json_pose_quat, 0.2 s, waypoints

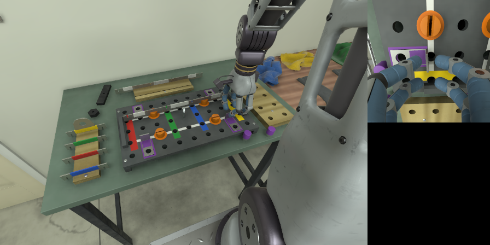R 659 -153 50, 1 -1 -100, 100 -1 1, 17, tips 18 -16 147, 18 17 146, -18 16 146, -18 -16 146. Camera 299 163 462, 64 -23 -73, -34 -94 0
{"arm": {"position": [0.659, -0.153, 0.050], "rotation": [0.006, 0.712, 0.702, 0.002], "gripper": 0.017, "thumb": [0.018, -0.016, 0.147], "index": [0.018, 0.017, 0.146], "middle": [-0.018, 0.016, 0.146], "ring": [-0.018, -0.016, 0.146]}}

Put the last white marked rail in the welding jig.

{"arm": {"position": [0.690, -0.135, 0.070], "rotation": [0.005, 0.712, 0.702, 0.001], "gripper": 0.018, "middle": [-0.018, 0.017, 0.146], "ring": [-0.018, -0.017, 0.146]}}
